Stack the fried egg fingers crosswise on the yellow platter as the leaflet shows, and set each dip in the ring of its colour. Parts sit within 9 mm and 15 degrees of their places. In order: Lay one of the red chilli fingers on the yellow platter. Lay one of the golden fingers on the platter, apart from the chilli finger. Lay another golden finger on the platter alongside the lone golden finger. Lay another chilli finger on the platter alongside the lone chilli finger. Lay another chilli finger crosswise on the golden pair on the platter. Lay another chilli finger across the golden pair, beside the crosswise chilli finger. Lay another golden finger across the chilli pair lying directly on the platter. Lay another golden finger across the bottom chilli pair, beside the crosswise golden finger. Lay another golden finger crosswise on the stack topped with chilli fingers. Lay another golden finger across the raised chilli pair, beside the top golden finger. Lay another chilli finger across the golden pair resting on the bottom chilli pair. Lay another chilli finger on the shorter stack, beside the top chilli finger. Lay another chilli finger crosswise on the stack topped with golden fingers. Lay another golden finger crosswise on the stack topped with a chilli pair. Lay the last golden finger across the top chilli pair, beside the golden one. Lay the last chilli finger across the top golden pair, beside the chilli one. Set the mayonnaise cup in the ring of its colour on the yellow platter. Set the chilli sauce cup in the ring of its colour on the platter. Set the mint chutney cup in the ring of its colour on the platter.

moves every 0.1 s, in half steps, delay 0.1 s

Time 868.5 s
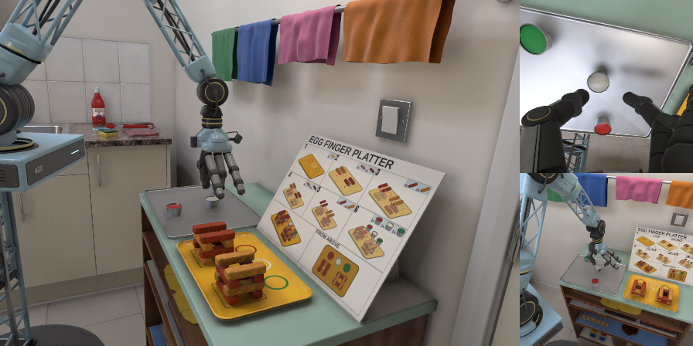C515 R471582508501600497554496416055t500460676i530625657m500538678r470619662e402421495

hold
hold
hold
R498512501
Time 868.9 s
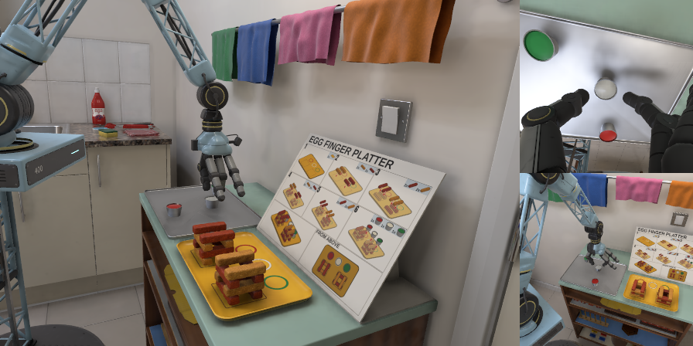C515 R471585512502600497554497416055t500460676i530625657m500538678r470619662e404422497

R498524501
R500534500
R502534499t500502500m500498500
R499526498t500505500m500495500
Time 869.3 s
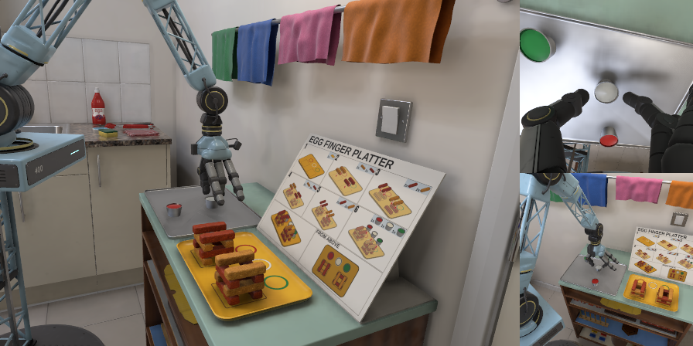C515 R470589513502600497554497416055t500460676i530625657m500538678r470619662e406423498

R500516500
Rt500505500m500495500
R500502500t500505500m500495500
Rt500505500m500495500
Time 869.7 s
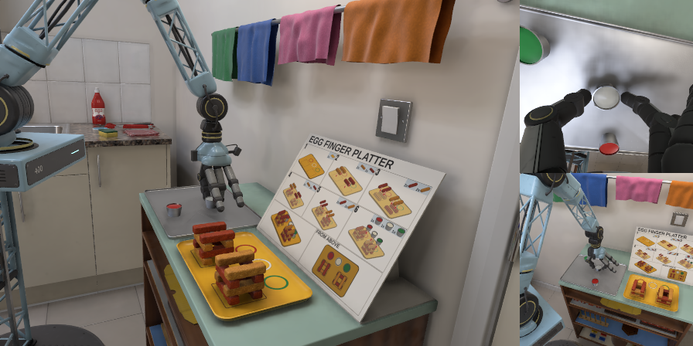C515 R470593513502600497554497416046t500464676i530625657m500533678r470619662e409425498

Rt500505500m500495500
Rt500502499i500499501m500498499
Ri500496504m500497499r500504497
Ri500494505r500502498
R500496500r500501499
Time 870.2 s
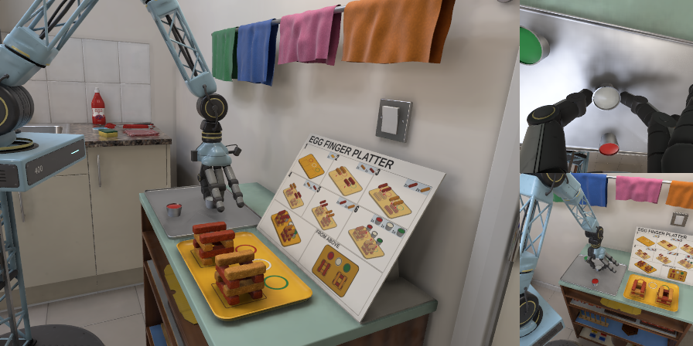C515 R470593512502600497554497416041t500467676i530624658m500531678r470619662e409426498

R500490500i500497502
R500480500i500497502r500496503
R499472498
R503464490
